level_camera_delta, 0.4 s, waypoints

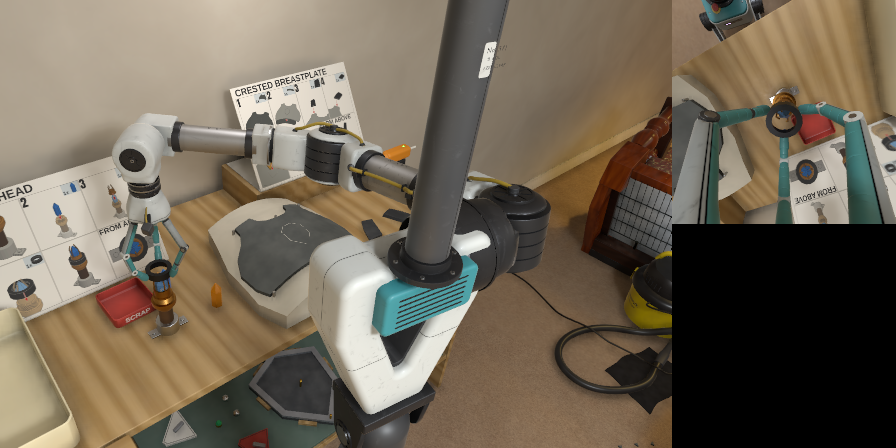R -327 816 894, 1 100 0, -97 1 26, 49, tips 0 -31 199, 27 15 199, -27 16 199. Camera 1800, 4 60 80, 100 -7 0

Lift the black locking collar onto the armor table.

R549504493500500500485t500513497i483489495m518490495
